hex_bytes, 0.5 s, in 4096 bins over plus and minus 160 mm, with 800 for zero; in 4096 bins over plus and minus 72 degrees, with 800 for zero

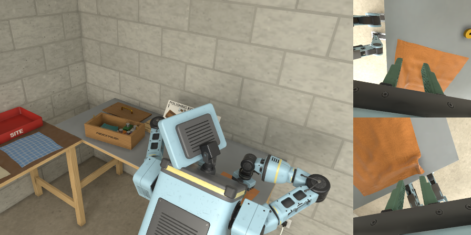R 387 1039 1104, -7 100 0, 64 5 -77, 31. L 231 1026 1237, 11 99 1, 62 -7 78, 40. Base. Camera 1137, 3 48 88, 100 -6 0

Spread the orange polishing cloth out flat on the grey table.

774847B507BE859791D1E800800800800800800A2C800800800
